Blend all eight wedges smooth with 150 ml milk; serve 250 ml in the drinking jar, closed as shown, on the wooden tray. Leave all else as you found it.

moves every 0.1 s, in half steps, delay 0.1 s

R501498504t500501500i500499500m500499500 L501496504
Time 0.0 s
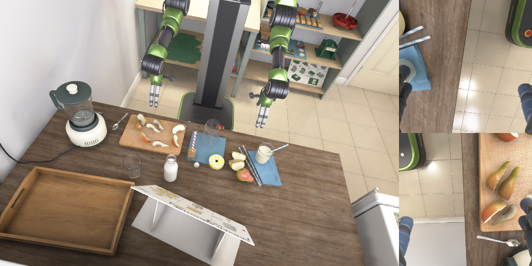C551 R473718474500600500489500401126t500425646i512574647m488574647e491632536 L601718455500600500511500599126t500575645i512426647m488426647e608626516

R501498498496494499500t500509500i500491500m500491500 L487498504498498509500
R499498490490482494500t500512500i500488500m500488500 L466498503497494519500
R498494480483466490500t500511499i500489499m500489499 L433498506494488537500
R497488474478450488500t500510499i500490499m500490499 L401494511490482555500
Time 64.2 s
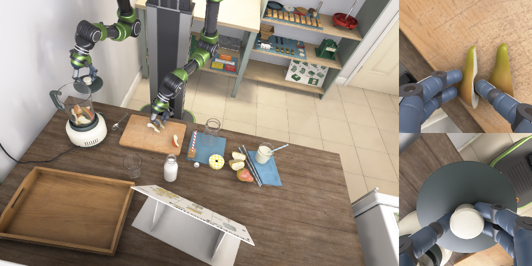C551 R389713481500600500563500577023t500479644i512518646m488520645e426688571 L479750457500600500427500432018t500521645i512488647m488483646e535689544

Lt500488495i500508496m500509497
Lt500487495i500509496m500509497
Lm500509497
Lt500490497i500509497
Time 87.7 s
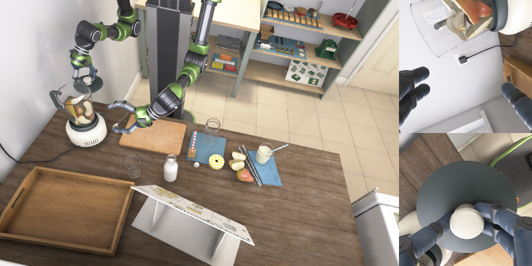C551 R389713481500600500563500577023t500479644i512518646m488520645e426688571 L440702413401508489512592462087t500553645i512448646m488448647e520687508

L568540488551446546500
L568540488551448546500
L568540488551448546500
L568542488551450546500
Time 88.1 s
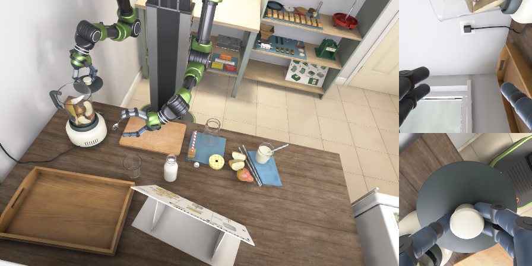C551 R389713481500600500563500577023t500479644i512518646m488520645e426688571 L450708410408491461494599490087t500553645i512448646m488448647e524689517

L568542488551450546500
L566540489550450549500
L567540486550450549500
L566542489550450551500
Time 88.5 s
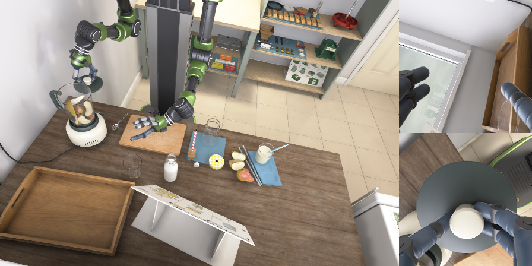C551 R389713481500600500563500577023t500479644i512518646m488520645e426688571 L461714407426484435469594512087t500553645i512448646m488448647e526690524

L567540486550452551500
L566540489550452551500
L567540486549454553500
L566540489549454553500
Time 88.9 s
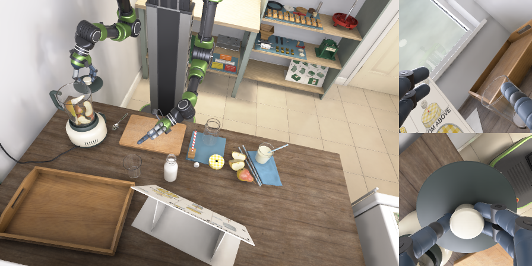C551 R389713481500600500563500577023t500479644i512518646m488520645e426688571 L472721404450487415440577523087t500553645i512448646m488448647e527691529

L565538487548454556500
L565540487548456556500
L565540487546456556500
L565538487545456559500
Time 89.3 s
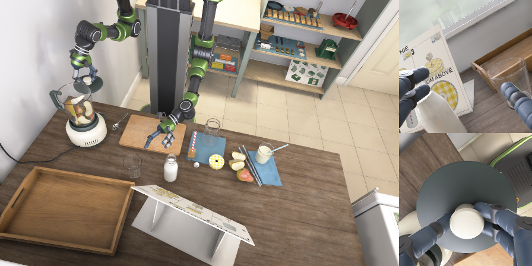C551 R389713481500600500563500577023t500479644i512518646m488520645e426688571 L482727401474499403415548522087t500553645i512448646m488448647e527691532

L563536488543456560500
L561534488540458558500
L555532488536462553500
L546526491529468543500
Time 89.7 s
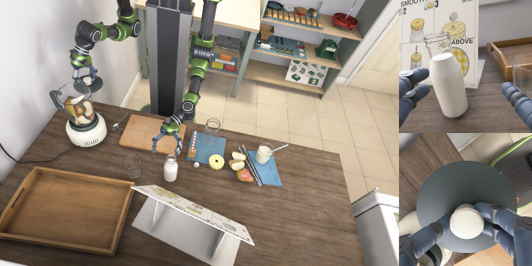C551 R389713481500600500563500577023t500479644i512518646m488520645e426688571 L493733399494516402402516508087t500553645i512448646m488448647e527691532

L534518493521476533500
L522510497513484521500
hold
L504500501
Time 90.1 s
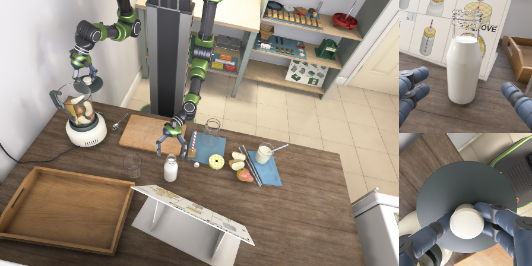C551 R389713481500600500563500577023t500479644i512518646m488520645e426688571 L497736398501526403400500499087t500553645i512448646m488448647e527691532

hold
hold
L500502481
L501508460
L501514439
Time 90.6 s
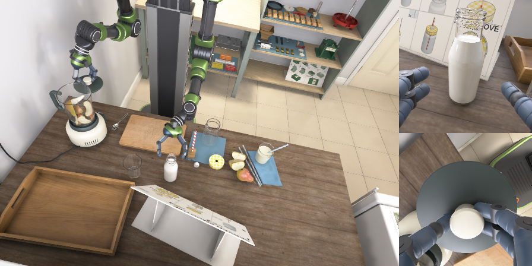C551 R389713481500600500563500577023t500479644i512518646m488520645e426688571 L497736397502526403400500498087t500553645i512448646m488448647e527691529

L502520428t500495500i500505500m500503500
L500518430m500504500
L502514441t500495500i500505500m500504500
L501508464t500495500i500505500m500504500
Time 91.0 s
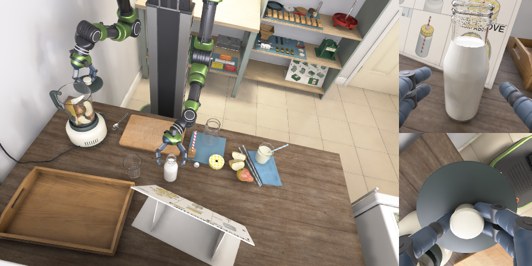C551 R389713481500600500563500577023t500479644i512518646m488520645e426688571 L497739386502526403400500498080t500549645i512452646m488451647e525689517

L501504483t500495500i500505500m500504500
Lt500495500i500505500m500504500
Lt500495500i500505500m500505500
Lt500495500i500505500m500505500
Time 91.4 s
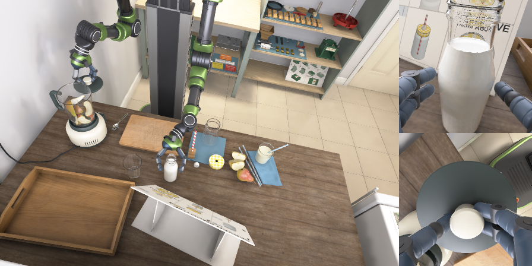C551 R389713481500600500563500577023t500479644i512518646m488520645e426688571 L497740383502526403400500498069t500543645i512458646m488455647e525689514

Lt500495500i500505500m500505500
Lt500495500i500505500m500505500
Lt500495500i500505500m500505500
Lt500495500i500505500m500505500
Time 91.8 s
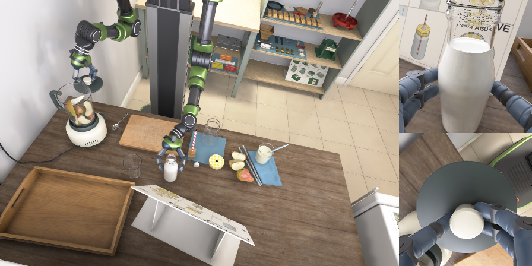C551 R389713481500600500563500577023t500479644i512518646m488520645e426688571 L497740383502526403400500498058t500537645i512463646m488461647e525689514

Lt500499500i500499500m500505500
Lt500495499i500504499m500504499
L500498500t500484497i500512498m500511498
Lt500475493i500520496m500519496
Lt500473491i500522495m500521495
Lt500472491i500523495m500523495
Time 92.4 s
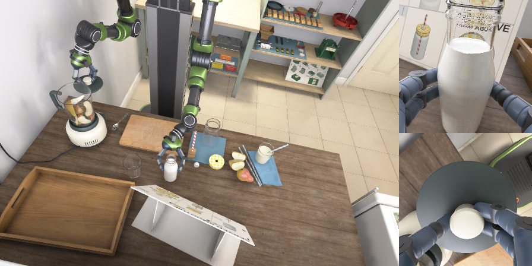C551 R389713481500600500563500577023t500479644i512518646m488520645e426688571 L497740382502526403400500498052t500533645i512465646m488464646e525689514

Lt500473492
hold
L501496502t500474492
L501478502
L501456502
L488426508498504501500
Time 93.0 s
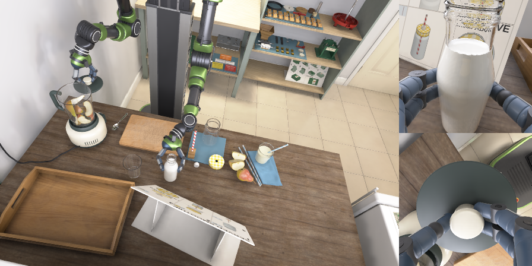C551 R389713481500600500563500577023t500479644i512518646m488520645e426688571 L497739382502526404400500498052t500533645i512465646m488464647e525689514

L471406516498506501500
L444396527500512500500
L419390535500518500500
L401396543500522500500
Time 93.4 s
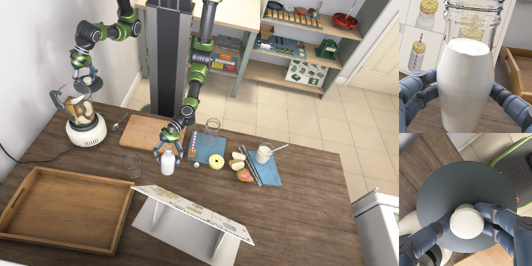C551 R389713481500600500563500577023t500479644i512518646m488520645e426688571 L490724385497526404400500503052t500533645i512465646m488464647e525690521

L390400549498524501500
L382406551498526501500
L381408554498528501500
L379412555499528498500
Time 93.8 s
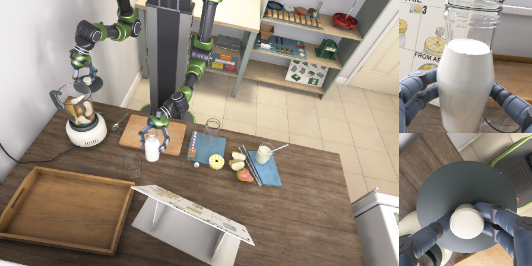C551 R389713481500600500563500577023t500479644i512518646m488520645e426688571 L475711391486526404401500515052t500533645i512465646m488464647e525690524

L377414555499530496500
L377416555495530491500
L378416557491532486500
L376418558484532476500
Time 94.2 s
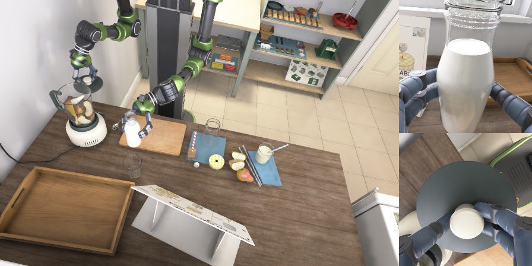C551 R389713481500600500563500577023t500479644i512518646m488520645e426688571 L455698400472526408405503530052t500533645i512465646m488464647e524690524

L376418558478534465500
L378422557470534453500
L384428557464534442500
L393436552460530435500
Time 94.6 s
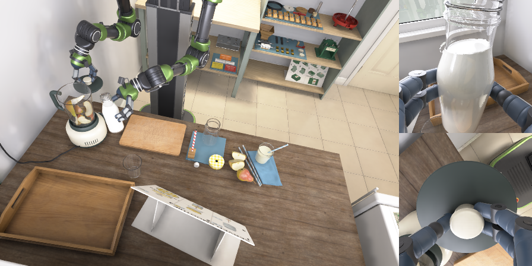C551 R389713481500600500563500577023t500479644i512518646m488520645e426688571 L435686408460521411414525544052t500533645i512465646m488464647e521690521

L406444546458526430500
L422452538458520430500
L439458531459516433500
L463466521465510446500
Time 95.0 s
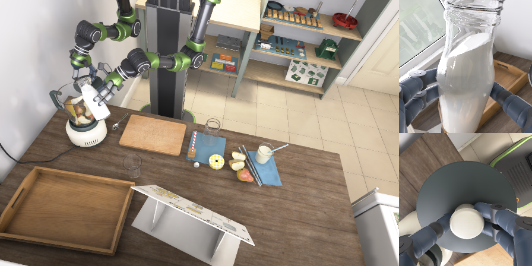C551 R388713481500600500563500577023t500479644i512518646m488520645e426688571 L419677415455517412440567544051t500533645i512465646m488464647e511688514

L482474510471506457500
L499512503473502463500
L506550498470502461500
L509562497474500464500
